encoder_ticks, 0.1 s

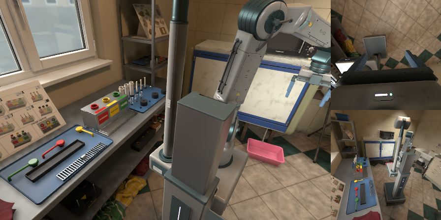R joints -14 -5 -51 110 -4 73 -35, 340 -232 1168, 0 0 -100, 0 -100 0, 110. Torso joints 526. Base. Camera -537 -146 1483, 69 49 -52, 60 -80 5
1885,1994,1471,3300,2004,2879,1648,110,526,0,0,2048

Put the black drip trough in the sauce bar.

1885,1994,1471,3300,2004,2879,1648,110,526,23,1,2121
